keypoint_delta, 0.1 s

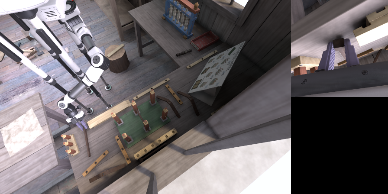R -504 937 216, 34 75 -56, 92 -16 34, 21. Base. Camera 956, -6 90 43, 100 6 0

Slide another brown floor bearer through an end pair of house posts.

R497481499519497508481503494 B500500500
